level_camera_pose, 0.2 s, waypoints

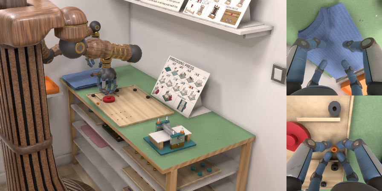R -241 1007 2360, 0 100 -1, 26 0 97, 29, tips 0 -24 179, 24 0 178, 0 24 178, -24 0 178. L -340 894 2620, 0 100 0, 63 0 -78, 70, tips 0 45 179, 45 0 179, 0 -45 179, -45 0 179. Base. Camera 1030, 0 40 92, 100 -1 0
R440752840500600499526500597029t500500500i500500500m500500500r500500500 L415724905500600500563500422070t500500500i500500500m500500500r500500500 B500500500

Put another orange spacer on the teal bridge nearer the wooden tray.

R440752840500600500526500597029m500501501
